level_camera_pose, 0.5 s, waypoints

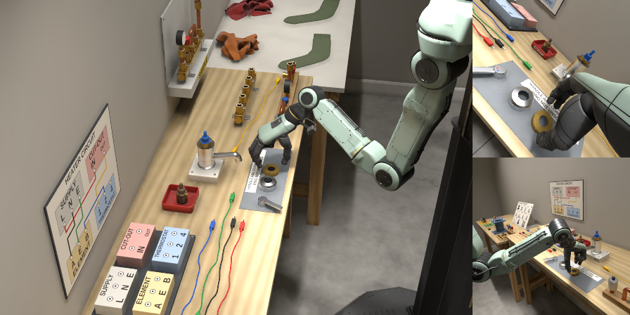R 102 1421 1811, 0 100 -1, -100 0 -7, 63, tips 19 15 149, 31 97 150, 9 97 150, -13 49 80. Base. Camera 1471, -1 61 79, 100 1 0
R526855703500600499400500493063t500500500i500500500m500500500r500500500 B500500500

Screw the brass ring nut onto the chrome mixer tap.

R525862703500600500400500493063
